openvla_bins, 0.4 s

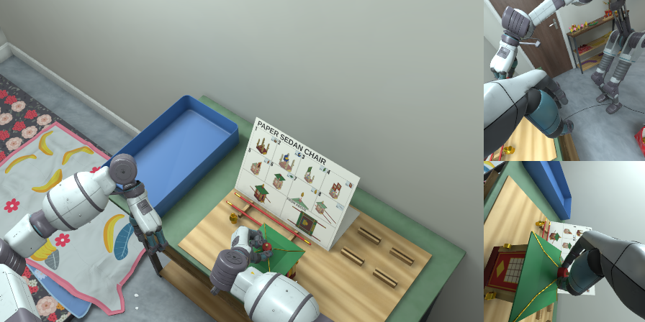R 70 259 1720, 70 22 68, -32 -75 58, 10, tips 22 37 153, 24 80 154, 9 56 79. L -291 253 1773, -4 73 68, -71 -50 49, 40, tips 22 -28 153, 30 -88 154, 6 -88 155. Base. Camera 1761, -8 -60 -80

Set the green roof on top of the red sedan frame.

128 129 129 128 128 128 0 127 122 130 127 134 130 128 128 128 128 128 128 128 128 128 86 128 128 128 128 128 128 128 128 128 128 128 128
